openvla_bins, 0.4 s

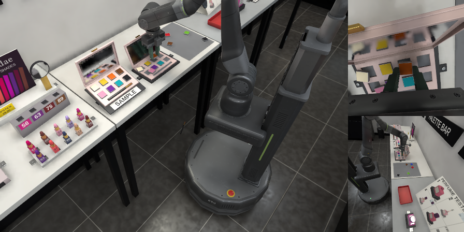R -99 -310 1307, -1 64 77, 73 -52 44, 28. Camera 1708, 1 -64 -77

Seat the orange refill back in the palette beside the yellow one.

127 129 127 127 115 112 60
